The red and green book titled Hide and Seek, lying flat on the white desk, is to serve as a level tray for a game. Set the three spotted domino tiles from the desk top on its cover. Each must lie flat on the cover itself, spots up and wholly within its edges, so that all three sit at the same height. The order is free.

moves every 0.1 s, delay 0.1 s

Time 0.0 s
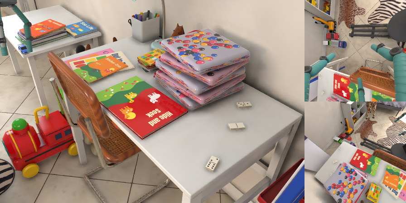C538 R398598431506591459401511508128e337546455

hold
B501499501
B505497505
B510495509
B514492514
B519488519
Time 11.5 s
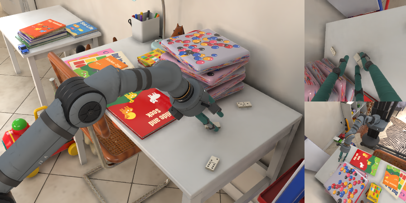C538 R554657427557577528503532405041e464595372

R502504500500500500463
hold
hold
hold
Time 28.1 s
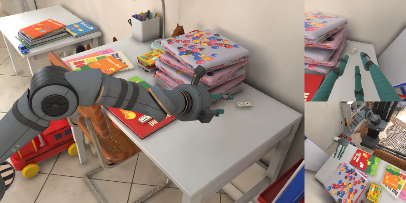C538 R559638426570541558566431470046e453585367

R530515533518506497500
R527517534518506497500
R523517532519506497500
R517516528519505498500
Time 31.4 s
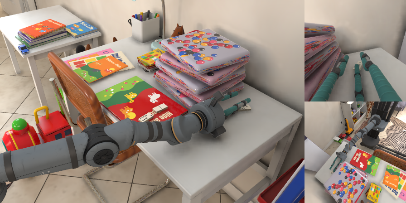C538 R579653446579510561557450435045e467636379

R499501494
hold
R500500500
hold
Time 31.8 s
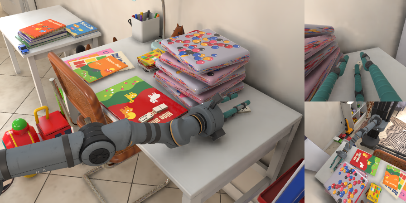C538 R578653444579510560557450435045e466635378

hold
R499501496
R497501492
R495500486
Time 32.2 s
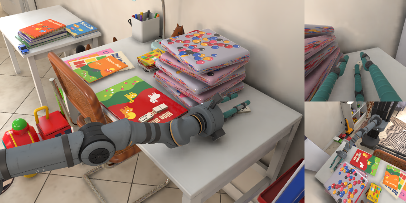C538 R578653443579511560557450435045e465634378

R493500483
R492500478
R491500476
R491501474
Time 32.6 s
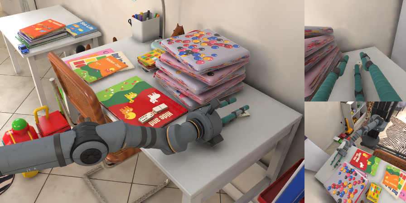C538 R575653436579511560557450435045e461631375

R490501474
R490500474
R491500474
R492500477
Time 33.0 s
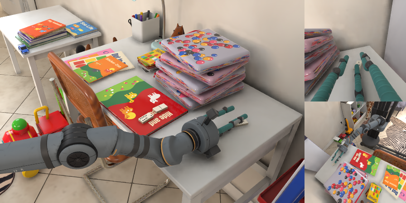C538 R571653424579511560556450434045e456628370

R493501480
R495501486
R497501490
R499500495
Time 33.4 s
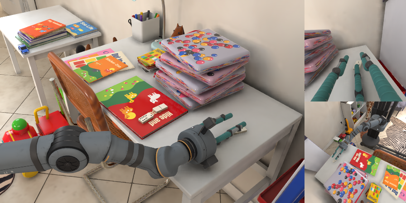C538 R567653416579510560557450434045e454626365

hold
hold
hold
R500494500
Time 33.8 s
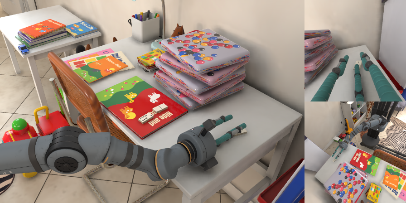C538 R567653414579511560557450435045e453625365

R500489500499500500509
R500489500495500500500
R500493501489500499500
R500495501485500498500
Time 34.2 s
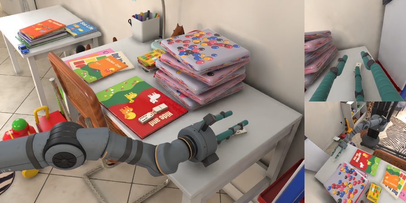C538 R567650414579514560556446437055e453622365

R501496501483500498500
R502496501482500498500
R502496502482499499500
R502498503482498499500
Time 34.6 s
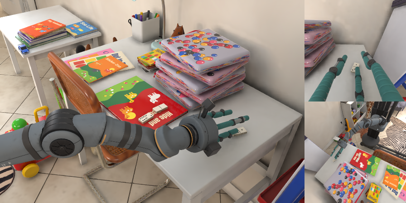C538 R568648415579526555555430454055e452613367

R503499503482498499500
R503502503482498500500
R503504503482497500500
R502506501483496500500
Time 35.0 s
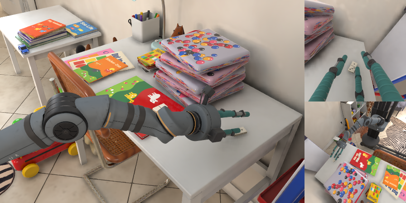C538 R569648416578539548555420476055e455604369

R501507501483495501500
R501506501484495501500
R501506499486496502500e514483493
R499505501488495501500e511490493
